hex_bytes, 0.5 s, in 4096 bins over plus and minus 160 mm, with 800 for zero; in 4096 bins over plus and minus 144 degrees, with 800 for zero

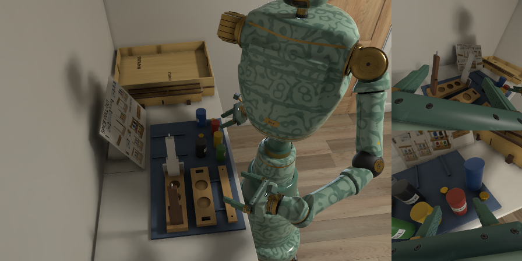R 95 1146 1236, -80 60 10, 12 -1 99, 65. L 100 920 673, -83 11 54, 55 1 84, 110. Base. Camera 1250, -2 70 72, 100 3 0

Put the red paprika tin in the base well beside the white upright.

7637EBA9280480080567C800800800800800800000800800800
